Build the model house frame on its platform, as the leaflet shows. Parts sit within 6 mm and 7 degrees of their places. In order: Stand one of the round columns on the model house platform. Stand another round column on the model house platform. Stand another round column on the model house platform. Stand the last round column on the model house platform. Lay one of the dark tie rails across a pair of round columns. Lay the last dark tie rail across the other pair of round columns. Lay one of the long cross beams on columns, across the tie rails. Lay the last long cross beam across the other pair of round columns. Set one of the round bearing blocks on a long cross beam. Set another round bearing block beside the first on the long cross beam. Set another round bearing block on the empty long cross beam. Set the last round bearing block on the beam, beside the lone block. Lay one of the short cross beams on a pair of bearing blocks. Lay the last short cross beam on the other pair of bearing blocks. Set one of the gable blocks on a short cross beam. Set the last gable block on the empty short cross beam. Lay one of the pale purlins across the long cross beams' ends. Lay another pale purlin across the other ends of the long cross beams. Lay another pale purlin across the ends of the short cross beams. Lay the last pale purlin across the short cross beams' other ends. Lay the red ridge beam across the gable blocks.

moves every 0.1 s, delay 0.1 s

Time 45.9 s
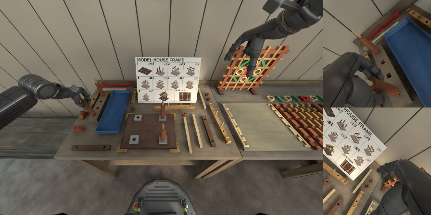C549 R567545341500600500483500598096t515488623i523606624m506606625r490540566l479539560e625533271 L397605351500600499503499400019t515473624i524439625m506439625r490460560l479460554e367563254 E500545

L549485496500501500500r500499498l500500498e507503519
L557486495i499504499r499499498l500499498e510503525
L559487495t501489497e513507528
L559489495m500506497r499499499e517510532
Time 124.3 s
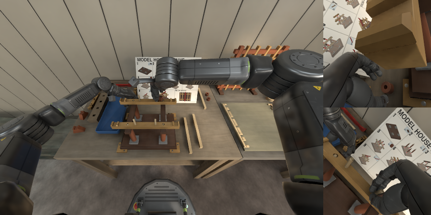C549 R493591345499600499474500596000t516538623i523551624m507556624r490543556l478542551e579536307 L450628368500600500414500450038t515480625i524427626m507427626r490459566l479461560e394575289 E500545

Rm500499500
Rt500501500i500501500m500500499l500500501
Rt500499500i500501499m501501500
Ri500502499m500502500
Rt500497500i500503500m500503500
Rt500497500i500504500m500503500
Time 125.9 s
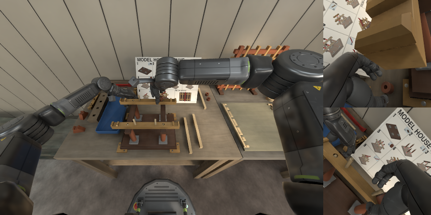C549 R493590345499600499474500596037t515521624i524573625m507573625r490541564l479539558e579536307 L450628368500600500414500450038t515480625i524427626m507427626r490459566l479461560e394575289 E500545

R501479499r500499501
R501476499
R501477499
R501478500
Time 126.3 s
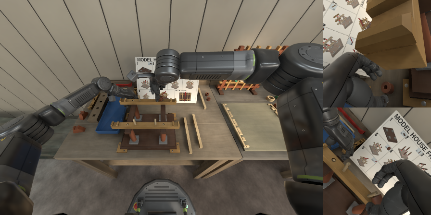C549 R493584345499600499474500596038t515520624i524573625m507573625r490540566l478539560e579532306 L450628368500600500414500450038t515480625i524427626m507427626r490459566l479461560e394575290 E500545

R501484499
R501491499
hold
hold
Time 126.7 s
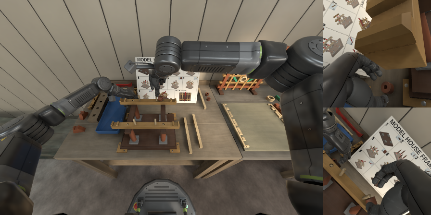C549 R493578345499600499474500596038t515520624i524573625m507573625r490540566l478539560e579529306 L450628368500600500414500450038t515480625i524427626m507427626r490459566l479461560e394575290 E500545

hold
Rt500499501i500502501
Rt499492502i498510502m499492497
Rt500481502i496521502m498475477
Rt500474499i494525499m499474462
Rt500476497i494522496m502482458
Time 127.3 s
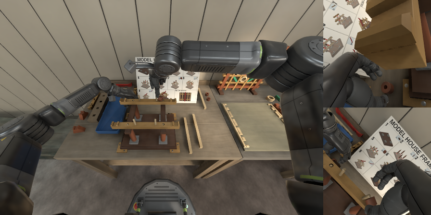C549 R493578345499600499474500596046t515511626i522584628m504561618r490540566l478539560e579529306 L450628368500600500414500450038t515480625i524427626m507427626r490459566l479461560e394575290 E500545

Ri495512496m502494475
Rm500499488
Rm500500495
hold
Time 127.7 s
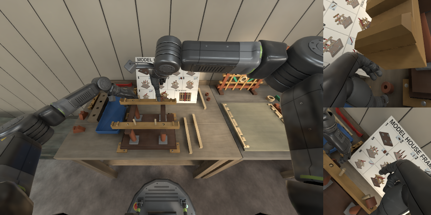C549 R493578345499600499474500596071t515488623i515605624m506543577r490540566l478539560e579529306 L450628368500600500414500450038t515480625i524427626m507427626r490459566l479461560e394575290 E500545

hold
Rt500505501i500488502
Rt500510501i500483502
Rt500513501i500484501
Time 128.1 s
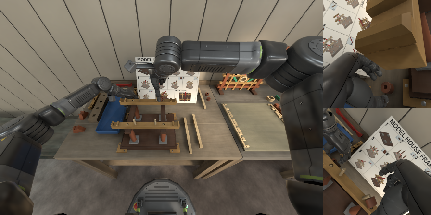C549 R493578345499600499474500596066t515491624i515599625m506544574r490540566l478539560e579529306 L450628368500600500414500450038t515480625i524427626m507427626r490459566l479461560e394575290 E500545

Rt500513500i500487500
Rt500512500i500488500
Rt500513500i500487500
Rt500513500i500495500
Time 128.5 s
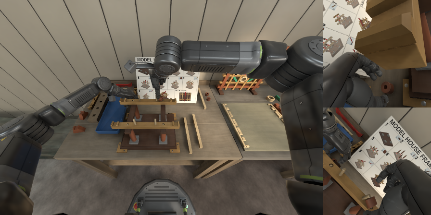C549 R493578345499600499474500596040t515507624i515580625m506544574r490540566l478539560e579529306 L450628368500600500414500450038t515480625i524427626m507427626r490459566l479461560e394575290 E500545

Rt500511500i500495500
Rt500502500i500496500m500500499
Ri500499500m500500499
Rt500503500i500499500m500500501
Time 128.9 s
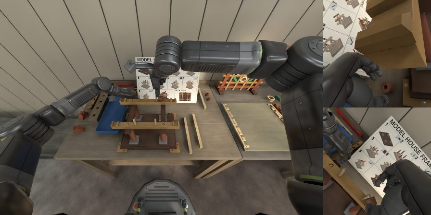C549 R493578345499600499474500596027t515517624i515573625m506544574r490540566l478539560e579529306 L450628368500600500414500450038t515480625i524427626m507427626r490459566l479461560e394575290 E500545

Rt500504500i500497500m500500501
Rt500501500i500499500
Rt500501500i500498500
Rt500501500i499501500
hold
Ri500501500
hold
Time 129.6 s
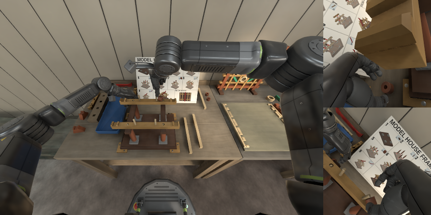C549 R493578345499600499474500596023t515520624i515573625m506543574r490540566l478539560e579529306 L450628368500600500414500450038t515480625i524427626m507427626r490459566l479461560e394575290 E500545

hold
R505498498500503503500
R508498497500506507500
R512497496501510511500
R514496496502512513500
R514495496502513514500
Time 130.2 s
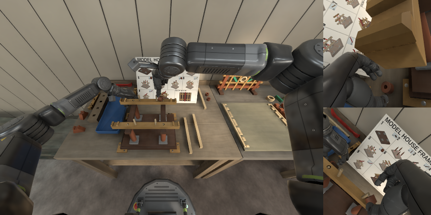C549 R495578344491600500481498598023t515520624i515573625m506543575r490540566l478539560e583530305 L450628368500600500414500450038t515480625i524427626m507427626r490459566l479461560e394575289 E500545

R512496496501513515500
R511497496501513515500e519508493
R511497496502513515500
R512498496502513514500
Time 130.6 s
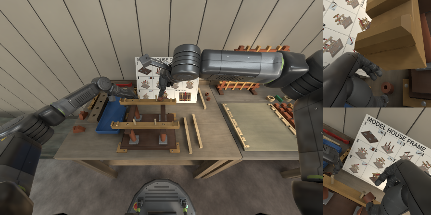C549 R499576343472596505499494600023t515520624i515573625m506543575r490540566l478539560e591534302 L450628368500600500414500450038t515480625i524427626m507427626r490459566l479461560e394575290 E500545

R512498496501513515500
R512500496501514515500
R511502496502514515500
R510505496502513514500
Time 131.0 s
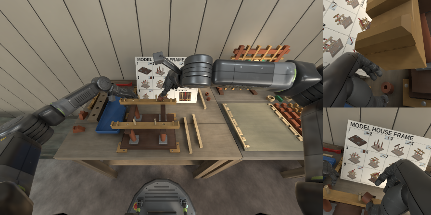C549 R503575343455588514519494598023t515520624i515573625m506543575r490540566l478539560e598538299 L450628368500600500414500450038t515480625i524427626m507427626r490459566l479461560e394575290 E500545

R509507497501513514500
R506509497501513514500e505516498
R503511498501512513500e504515499
R498513500501509510500
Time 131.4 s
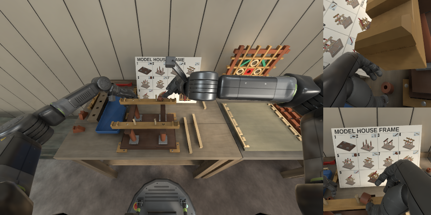C549 R505578342442578525537497593023t515520624i515573625m506543575r490540566l478539560e602545297 L450628368500600500414500450038t515480625i524427626m507427626r490459566l479461560e394575290 E500545

R496513502501506507500
R495510501501503503500
hold
hold
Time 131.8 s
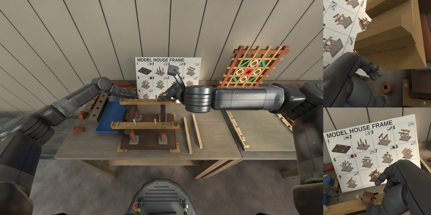C549 R504583343437571532545501589023t515520624i515573625m506543575r490540566l478539560e601551299 L450628369500600500414500450038t515480625i524427626m507427626r490459566l479461560e394575290 E500545

hold
R501502500502497503500
R500506502503494506500
R498510503502495505500
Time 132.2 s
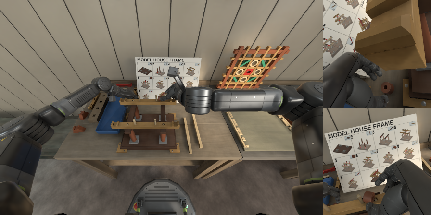C549 R504584343435569531544500590023t515520624i515573625m506543575r490540566l478539560e601551298 L450628369500600500414500450038t515480625i524427626m507427626r490459566l479461560e394575290 E500545

R494511503
R492511503
R491511503
R493508502
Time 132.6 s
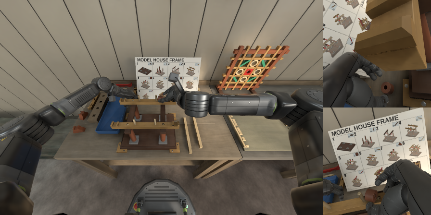C549 R501588345432567530541500591023t515520624i515573625m506543575r490540566l478539560e602556298 L450628369500600500414500450038t515480625i524427626m507427626r490459566l479461560e394575290 E500545

R496505501
hold
R500500499
hold
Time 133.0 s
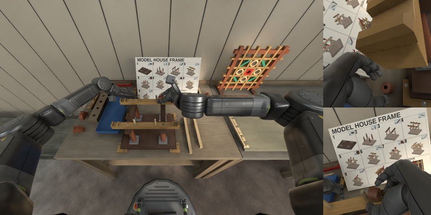C549 R499590346432567530541500591023t515520624i515573625m506543575r490540566l479539560e600558299 L450628369500600500414500450038t515480625i524427626m507427626r490459566l479461560e394575290 E500545

Rl501501500
hold
hold
hold
Rt500504500i500496500
